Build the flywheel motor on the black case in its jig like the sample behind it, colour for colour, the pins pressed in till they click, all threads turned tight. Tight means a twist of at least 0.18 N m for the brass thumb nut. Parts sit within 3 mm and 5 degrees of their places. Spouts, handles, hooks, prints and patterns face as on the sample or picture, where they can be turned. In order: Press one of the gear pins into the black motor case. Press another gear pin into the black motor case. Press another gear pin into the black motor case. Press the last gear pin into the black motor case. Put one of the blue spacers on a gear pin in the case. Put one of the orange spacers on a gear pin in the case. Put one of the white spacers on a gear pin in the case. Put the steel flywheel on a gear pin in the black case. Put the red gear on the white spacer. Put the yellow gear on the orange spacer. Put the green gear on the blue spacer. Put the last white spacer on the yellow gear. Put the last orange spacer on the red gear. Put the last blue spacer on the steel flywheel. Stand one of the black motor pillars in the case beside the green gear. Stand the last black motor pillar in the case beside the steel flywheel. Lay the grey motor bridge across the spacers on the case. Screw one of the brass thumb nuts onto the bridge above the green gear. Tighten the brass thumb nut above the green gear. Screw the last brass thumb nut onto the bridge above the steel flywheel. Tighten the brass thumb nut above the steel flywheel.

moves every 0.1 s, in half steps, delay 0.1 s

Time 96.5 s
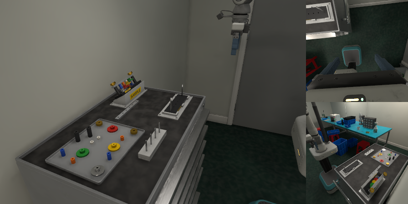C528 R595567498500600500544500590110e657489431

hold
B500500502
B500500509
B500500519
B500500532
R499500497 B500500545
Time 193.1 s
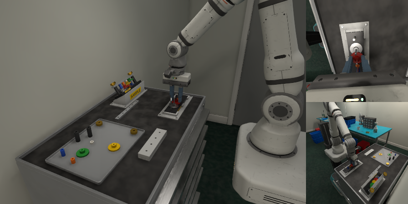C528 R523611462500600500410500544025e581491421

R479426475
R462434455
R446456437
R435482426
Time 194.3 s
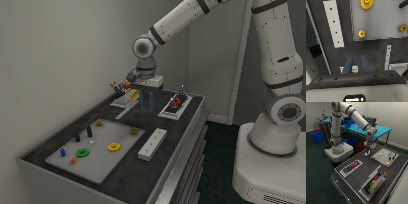C528 R490601424500600501410500544025e568494411

R432524421
R432524421
R434524423
R440526429
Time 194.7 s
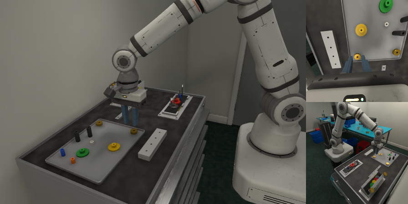C528 R475606408500600501410500544025e555500405

R447526440
R463522457
R478516476
R491508489
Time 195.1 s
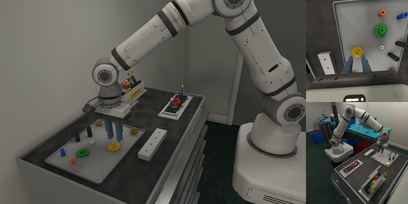C528 R464612395500600501410500544025e544507400

hold
hold
hold
hold
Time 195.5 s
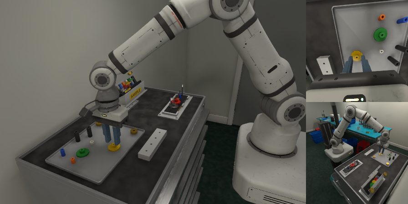C528 R463613393500600500410500544025e543508399

R501508503
R503516503
R504520501
R502516501
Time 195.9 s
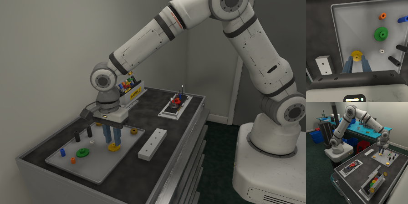C528 R463614394500600500410500544025e543508400

R500510500
hold
hold
R501500498500500500475
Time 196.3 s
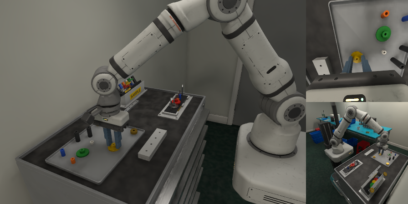C528 R463617394500600500410500544025e542509400

hold
R500500500
hold
hold
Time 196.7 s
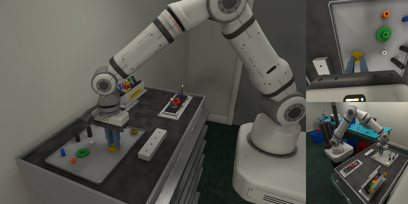C528 R463617394500600500410500544014e542509399

hold
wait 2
R502484501
R506468506
R523454528
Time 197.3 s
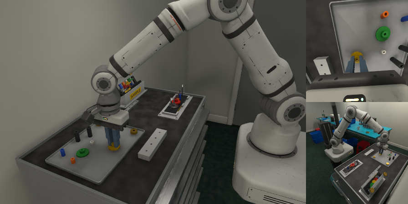C528 R464615394500600500410500544014e542509400

R541452550
R558458570
R566468579
R569474582
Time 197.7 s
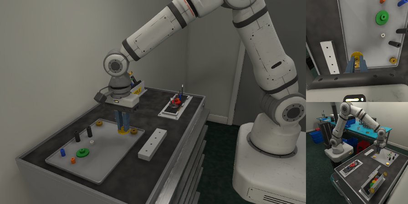C528 R473606405499600500410499544014e552502404

R568478584
R568478584
R568478584
R571478583
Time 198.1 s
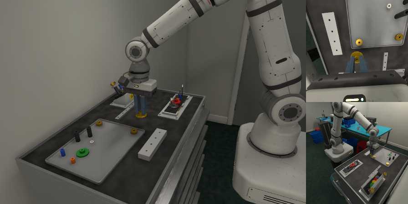C528 R488601423499600500410499544014e565495410

R570478584
R568476584
R568478584
R568478584
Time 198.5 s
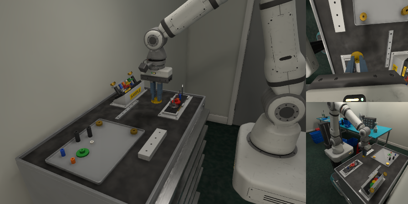C528 R503596440499600500410499544014e577491413

R568480584
R568484584
R568494584
R561512575
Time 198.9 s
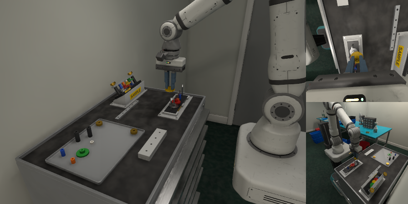C528 R518593458499600500410499544014e586489415

R550530562
R528536538
R512532516
R503518503
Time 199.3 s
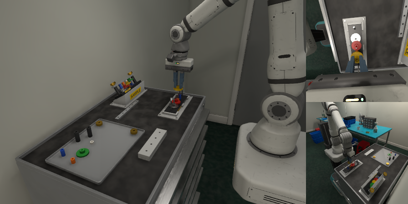C528 R526599469500600500410500544014e587490419

hold
hold
hold
R498500499
R498504499
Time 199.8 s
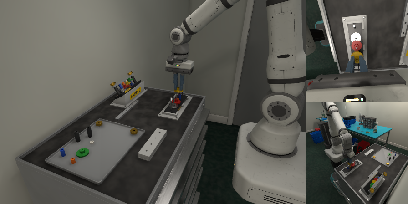C528 R527600469500600500410500544014e586490419

R498506499
R500510500
R500510500
R500510500
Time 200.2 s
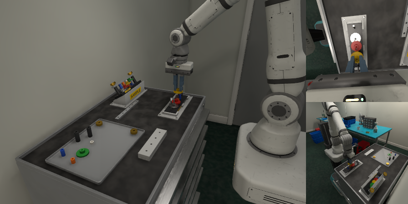C528 R527602469500600500410500544014e585490420

R500510500
R500510500
R500510500
R500512500
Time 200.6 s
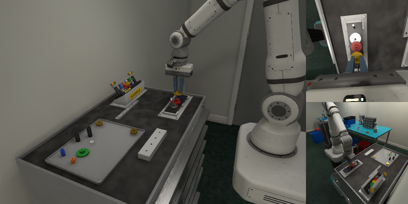C528 R526604469500600500410500544014e584490421

R500512500
R500510500
R500510500
R500510500
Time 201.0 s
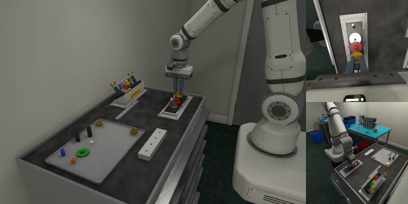C528 R526606469500600500410500544014e583491422

R500510500
R500510500
R500510500
R500508500
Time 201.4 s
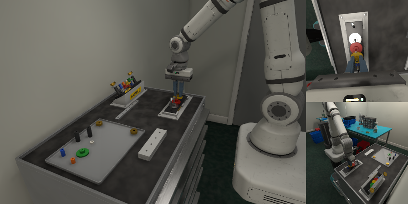C528 R526609469500600500410500544014e582491423

R500506500
hold
hold
R500502500500500500512
hold
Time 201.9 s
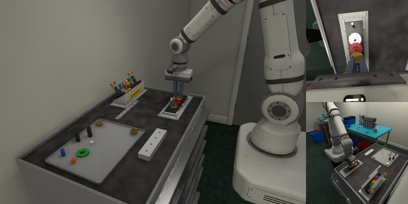C528 R526609469500600500410500544014e581492423

hold
hold
hold
hold
R501484498
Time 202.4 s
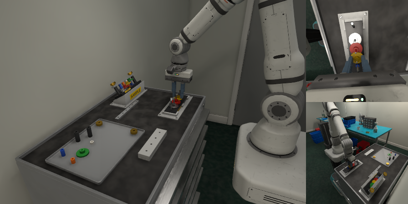C528 R526610469500600500410500544026e581492423

R497464495
R484442485
R468432469
R446444450
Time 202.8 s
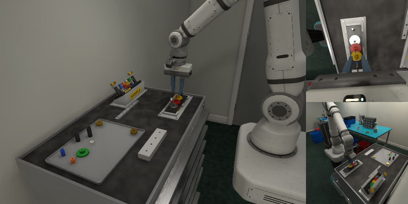C528 R524601466500600500410500544026e584490420

R432466435
R423490430
R422506428
R422514426
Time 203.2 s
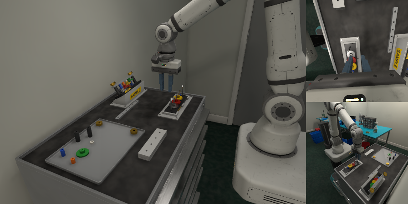C528 R510595453500600501410500544026e582490416

R421516425
R420518427
R422520428
R422518428
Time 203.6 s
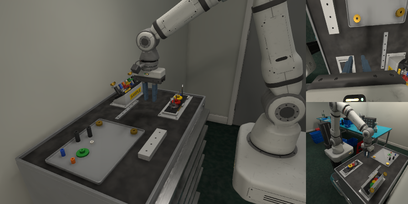C528 R493598438500600501410500544026e571493415

R422518426
R422518426
R422518428
R422516428
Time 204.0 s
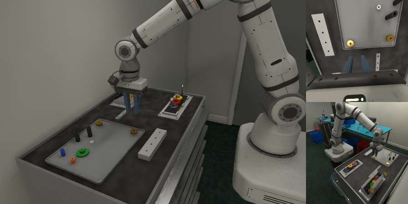C528 R476602422500600501410500544026e558499411

R422516428
R422518426
R422518428
R422518428
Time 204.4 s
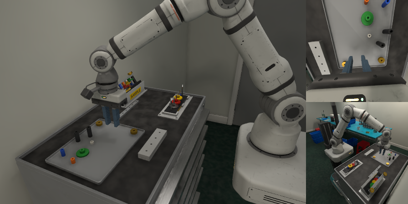C528 R459606407500600501410500544026e544507406

R424518428
R431520433
R439522441
R456520459
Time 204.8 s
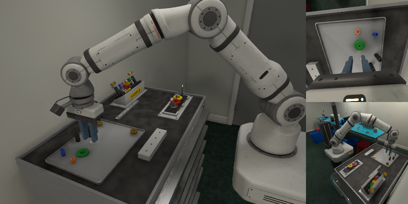C528 R443610392500600501410500544026e531518399

R474516477
R490508491
hold
hold
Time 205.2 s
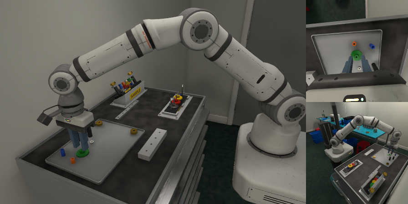C528 R438613388500600500410500544026e526525396

hold
R502508501
R503514499
R503518499
R501514498
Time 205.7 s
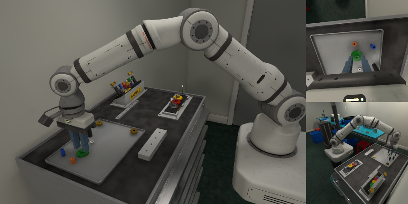C528 R438614388500600500410500544026e526525396

R500510500
hold
hold
R500498500500498500475
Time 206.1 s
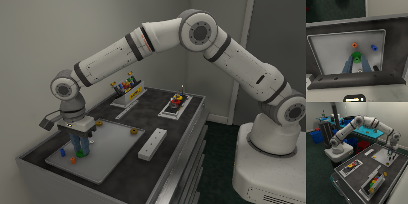C528 R438617388500600500410500544026e525526396

hold
R500500500500500500500
hold
hold
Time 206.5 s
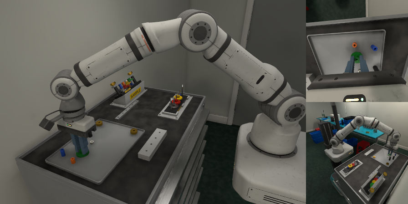C528 R438617388500600500410500543014e525526396

hold
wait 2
R502486501
R507472504
R526464525
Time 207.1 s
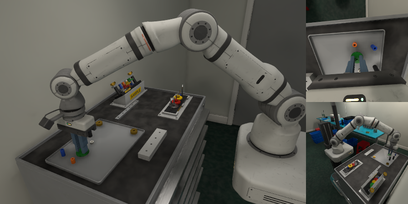C528 R438615388500600500410500543014e525526396

R548470546
R565474566
R575478575
R581480577
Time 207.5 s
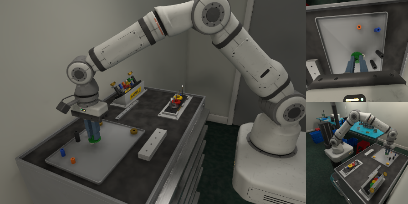C528 R449609398499600500410499543014e533516400

R581480577
R579480577
R579482577
R581482577
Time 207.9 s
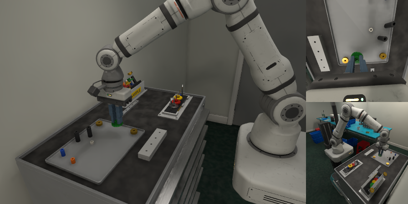C528 R467605415499600500410499543014e547505408

R580482579
R578482579
R578482579
R579480577
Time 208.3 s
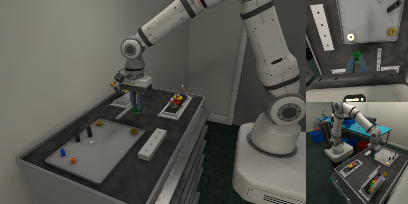C528 R484601431499600500410499543014e561497413

R581480577
R579482577
R578482579
R578482579
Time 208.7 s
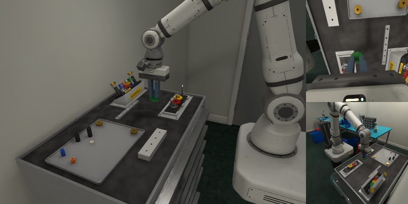C528 R501598447499600500410499543014e574493416

R580482579
R580486579
R578492579
R572504572
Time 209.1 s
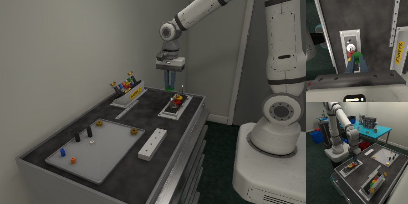C528 R518594464499600500410499543014e584490418

R562518563
R540526541
R517528518
R503518505
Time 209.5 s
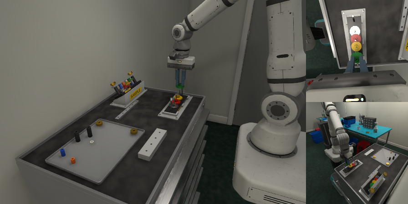C528 R529598475500600500410500543014e587490421

R499506502
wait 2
R500500500
R500502500
R500506500
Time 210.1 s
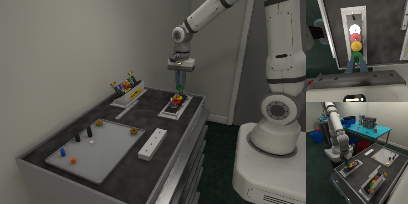C528 R530600475500600500410500543014e586490422

R500510500
R500510500
R501510498
R501512498
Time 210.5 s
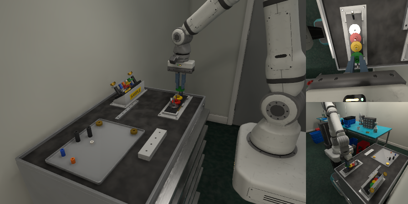C528 R529602475500600500410500543014e585491422

R500512500
R500512500
R502512501
R502510501
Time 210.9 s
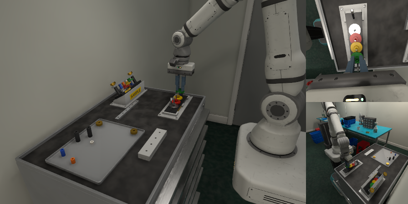C528 R530604475500600500410500543014e584491423

R500510500
R500510500
R500508500
R500506500
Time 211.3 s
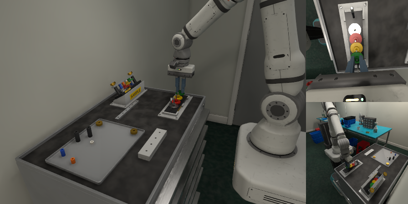C528 R530607475500600500410500543014e583491424

hold
hold
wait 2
R499500497500500500512
hold
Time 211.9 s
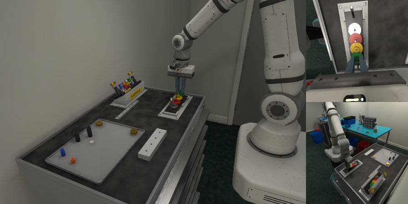C528 R530607475500600500410500543014e583492425

hold
hold
hold
hold
R498484499
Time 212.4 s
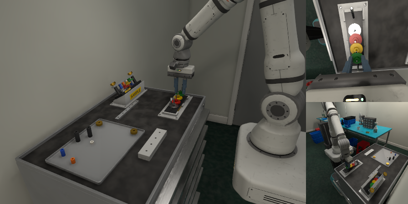C528 R529607475500600500410500543026e583492424

R495466496
R479446481
R459438462500500500495
R439450446
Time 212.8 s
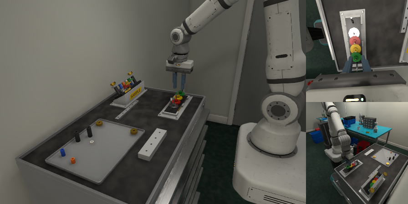C528 R526599472500600500410500543026e585491422

R426472435
R419492431
R417502428
R418506427
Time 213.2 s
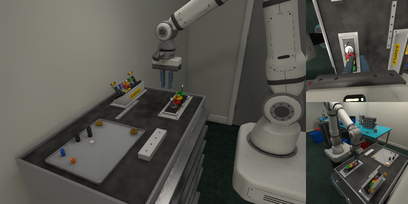C528 R510594458500600501410500543021e582491418

R418508427
R417510428
R417510428
R419510429
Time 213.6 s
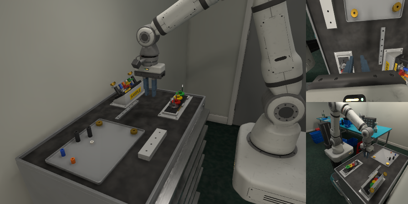C528 R493595443500600501410500543021e572493416

R419508429
R417508428
R417510428
R420510427
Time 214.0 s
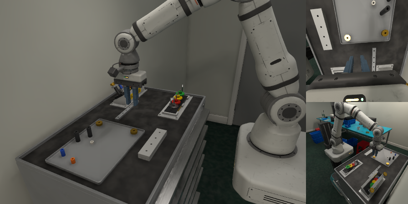C528 R475597428500600501410500543021e559498413

R420508427
R417508428
R419510429
R421518432
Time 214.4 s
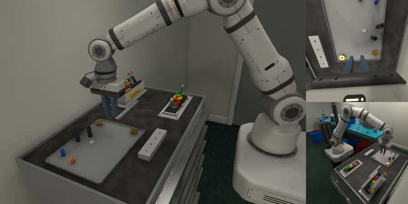C528 R458599413500600501410500543021e545506408

R428530436
R446550452
R467564471
R486556490
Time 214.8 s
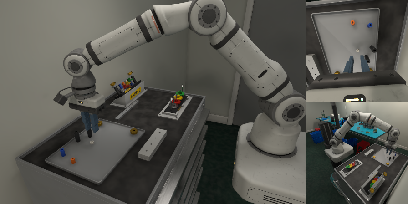C528 R444607401500600501410500543021e532517403

R497538497
R502518501
hold
hold
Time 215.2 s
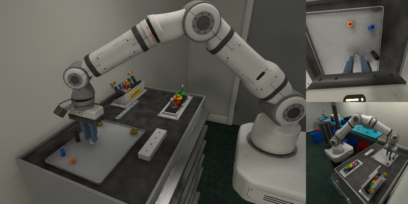C528 R443614400500600500410500543021e529521402

hold
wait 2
R500506500
R500514500
R500518500
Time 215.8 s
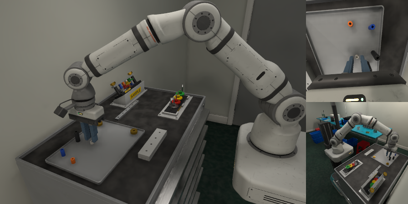C528 R443615400500600500410500543021e529521402

R500514500
R500508500
hold
hold
